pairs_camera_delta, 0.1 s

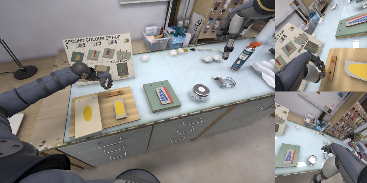R 271 -149 377, 0 64 77, 26 -75 61, 96, tips 15 -12 123, 21 106 124, 4 106 125, -13 107 122, -28 104 102. L -178 -29 704, 0 64 77, -51 66 -55, 7, tips 14 -35 124, 24 -58 125, 6 -58 125, -10 -42 56, -22 -42 51. Base. Camera 619, 0 -64 -77

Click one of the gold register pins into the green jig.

R: position x=+0 y=+0 z=+0 | L: position x=+4 y=-1 z=+0 rotation rx=-0.1 ry=+0.0 rz=+0.0 grip=-7 thumb thumb_x=+1 thumb_y=-14 thumb_z=-5 index index_x=-1 index_y=+8 index_z=-2 middle middle_x=+0 middle_y=+6 middle_z=-3 ring ring_x=+0 ring_y=+0 ring_z=+0 little little_x=+0 little_y=+0 little_z=+0 | base forward=+0 left=+0 turn_left=+0.0
